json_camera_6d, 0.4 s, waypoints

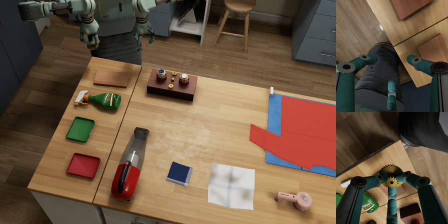R -399 -363 1828, -3 60 80, 95 -24 21, 16, tips 0 -17 146, 14 8 146, -13 8 145. L -134 -368 1844, -3 59 81, -21 78 -59, 67, tips 0 42 146, 36 -21 146, -36 -21 146. Base. Camera 1439, 3 -59 -80
{"right": {"position": [-0.399, -0.363, 1.828], "rotation": [-0.315, -0.768, 0.558, 0.949, -0.236, 0.211], "gripper": 0.016, "thumb": [0.000, -0.017, 0.146], "index": [0.014, 0.008, 0.146], "middle": [-0.013, 0.008, 0.145]}, "left": {"position": [-0.134, -0.368, 1.844], "rotation": [0.978, 0.186, -0.095, -0.206, 0.784, -0.585], "gripper": 0.067, "thumb": [0.000, 0.042, 0.146], "index": [0.036, -0.021, 0.146], "middle": [-0.036, -0.021, 0.146]}, "base": [0.000, 0.000, 0.000]}

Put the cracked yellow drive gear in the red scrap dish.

{"right": {"position": [-0.399, -0.362, 1.828], "rotation": [-0.314, -0.768, 0.559, 0.949, -0.236, 0.210], "gripper": 0.001, "thumb": [0.000, 0.001, 0.136], "index": [-0.007, -0.007, 0.131], "middle": [0.008, -0.004, 0.132]}, "left": {"position": [-0.135, -0.368, 1.844], "rotation": [0.978, 0.185, -0.096, -0.206, 0.785, -0.585], "gripper": 0.067, "thumb": [0.000, 0.041, 0.146], "index": [0.036, -0.021, 0.146], "middle": [-0.036, -0.021, 0.146]}, "base": [-0.029, -0.114, 0.131]}
